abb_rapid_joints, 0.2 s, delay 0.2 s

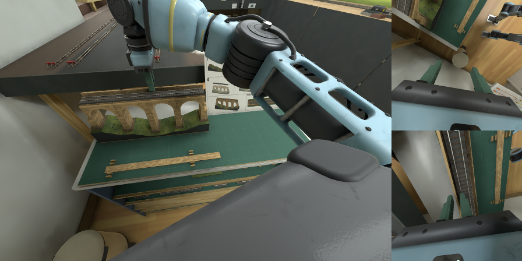R joints 128 6 -87 47 95 -100 -30, 639 -75 217, 0 1 -100, -95 31 0, 16. L joints -29 137 81 91 -65 103 -40, 503 248 320, 0 0 -100, -100 0 0, 70. Torso joints 394. Base. Head -26 50. Camera 188 -33 473, 58 -28 -77, -43 -90 0
T_ROB_R: MoveAbsJ [128.3,5.7,-86.7,46.8,95.0,-100.0,-30.1], vmax, fine, tool0;
T_ROB_R: g_MoveTo 16.3;
T_ROB_L: MoveAbsJ [-29.1,137.4,81.1,91.4,-65.5,103.2,-40.1], vmax, fine, tool0;
T_ROB_L: g_MoveTo 69.6;
Set_torso [394.2];
Set_base [0.0,0.0,0.0];
Set_head [-25.6,50.0];

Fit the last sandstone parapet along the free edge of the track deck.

T_ROB_R: MoveAbsJ [129.3,5.2,-86.2,45.9,95.2,-101.2,-30.4], vmax, fine, tool0;
T_ROB_R: g_MoveTo 16.7;
T_ROB_L: MoveAbsJ [-29.1,137.3,81.1,91.4,-65.5,103.2,-40.0], vmax, fine, tool0;
Set_base [0.2,-0.1,0.0];
Set_head [-25.5,50.0];
